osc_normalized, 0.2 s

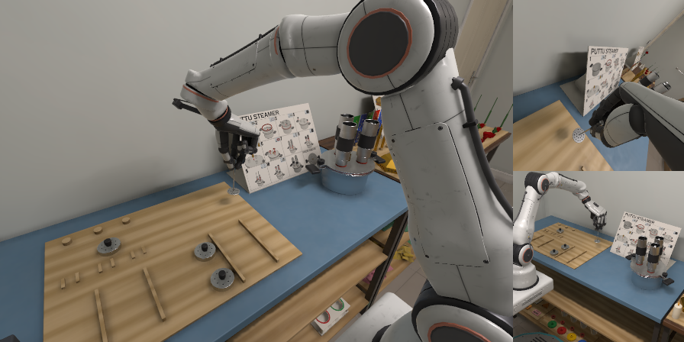R 701 -19 180, 0 1 -100, 34 -94 -1, 0, tips 22 56 176, 33 72 178, 9 72 178, -14 58 87, -30 57 78. Base. Camera 79 341 571, 70 -51 -50, -58 -82 2

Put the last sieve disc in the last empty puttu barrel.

[-0.065, -0.211, 0.146, 0.000, 0.000, 0.000, 1.00, 0.000, 0.000, 0.000, 0.000, 0.000, 0.000, 0.000, 0.000, 0.000, 0.000, 0.000, 0.000, 0.000, 0.000, 0.000, 0.000, 0.000, 0.000]
